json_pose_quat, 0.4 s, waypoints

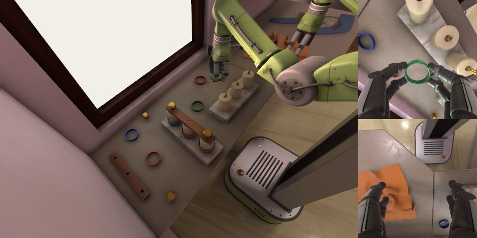R 233 -203 138, 0 0 -100, 0 100 0, 126, tips 18 -74 147, 18 74 147, -18 74 147, -18 -74 147. L 419 106 114, 2 0 -100, -74 67 -1, 41, tips 18 29 146, 18 -28 146, -18 -29 146, -18 29 146. Base. Camera 111 602 603, 45 -37 -81, -72 -69 -9
{"right": {"position": [0.233, -0.203, 0.138], "rotation": [0.001, 0.000, -1.000, 0.000], "gripper": 0.126, "thumb": [0.018, -0.074, 0.147], "index": [0.018, 0.074, 0.147], "middle": [-0.018, 0.074, 0.147], "ring": [-0.018, -0.074, 0.147]}, "left": {"position": [0.419, 0.106, 0.114], "rotation": [0.008, -0.403, 0.915, -0.002], "gripper": 0.041, "thumb": [0.018, 0.029, 0.146], "index": [0.018, -0.028, 0.146], "middle": [-0.018, -0.029, 0.146], "ring": [-0.018, 0.029, 0.146]}, "base": [0.000, 0.000, 0.000]}

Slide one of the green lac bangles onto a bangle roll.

{"right": {"position": [0.232, -0.202, 0.138]}, "left": {"position": [0.342, 0.021, 0.150], "rotation": [0.003, -0.490, 0.872, 0.002], "gripper": 0.026, "thumb": [0.018, 0.016, 0.143], "index": [0.018, -0.010, 0.141], "middle": [-0.018, -0.012, 0.141], "ring": [-0.018, 0.011, 0.141]}}
